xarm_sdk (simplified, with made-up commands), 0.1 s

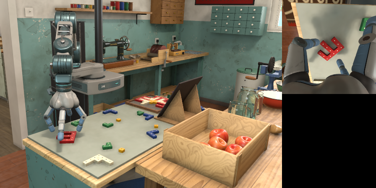R 431 -457 57, -1 0 -100, 69 73 -1, 84, tips 0 -52 157, 124 0 138, 0 52 158, -124 0 138. Base. Camera 1306 -1052 507, -61 74 -28, 77 64 3
arm.set_servo_cartesian([430.6, -457.3, 57.1, -179.6, 0.0, 136.5])
arm.set_gripper_position(447)
arm.move_thumb(0.0, -51.7, 157.4)
arm.move_index(124.3, 0.0, 137.8)
arm.move_middle(0.0, 51.7, 157.5)
arm.move_ring(-124.3, 0.0, 137.8)
base.move(0.0, 0.0, 0.0)

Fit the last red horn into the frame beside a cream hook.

arm.set_servo_cartesian([431.1, -457.6, 53.5, -179.6, 0.0, 136.5])
arm.set_gripper_position(446)
arm.move_thumb(0.0, -51.1, 157.4)
arm.move_index(124.3, 0.0, 137.9)
arm.move_middle(0.0, 51.3, 157.5)
arm.move_ring(-124.2, 0.0, 137.9)
